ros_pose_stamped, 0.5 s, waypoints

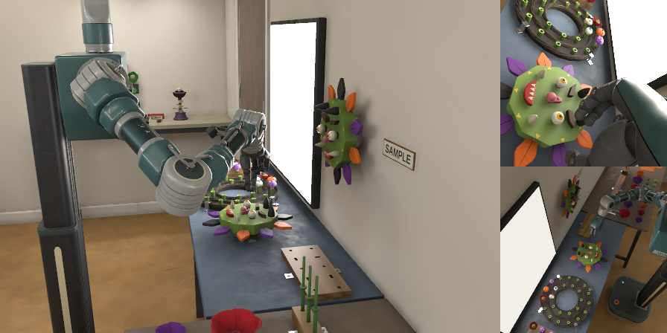R 438 -50 203, -1 0 -100, 35 94 0, 36, tips 15 21 124, 24 72 125, 7 72 125, -10 40 66, -21 39 59. Base. Camera 198 -1295 626, 18 94 -28, 98 -19 -1
pose: {position: {x: 0.4380, y: -0.0497, z: 0.2030}, orientation: {x: -0.176, y: -0.984, z: 0.002, w: 0.003}}
gripper: {position: 0.0358}
thumb: {thumb_x: 0.0147, thumb_y: 0.0213, thumb_z: 0.1238}
index: {index_x: 0.0239, index_y: 0.0719, index_z: 0.1253}
middle: {middle_x: 0.0067, middle_y: 0.0725, middle_z: 0.1251}
ring: {ring_x: -0.0098, ring_y: 0.0401, ring_z: 0.0658}
little: {little_x: -0.0210, little_y: 0.0387, little_z: 0.0595}
base: {forward: 0.0000, left: 0.0000, turn_left: 0.000}

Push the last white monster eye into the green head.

finished: true
